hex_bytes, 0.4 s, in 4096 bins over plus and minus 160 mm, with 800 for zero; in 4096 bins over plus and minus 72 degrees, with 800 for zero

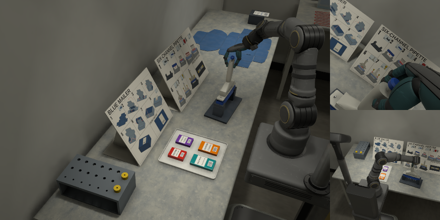R 317 732 1242, -10 98 -16, -87 0 50, 17, tips 12 23 104, 20 52 105, 5 53 105. Base. Camera 991, 1 63 78, 100 -2 0

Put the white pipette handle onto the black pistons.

7F07F884C800800800F80800800800800800800800800800800800800
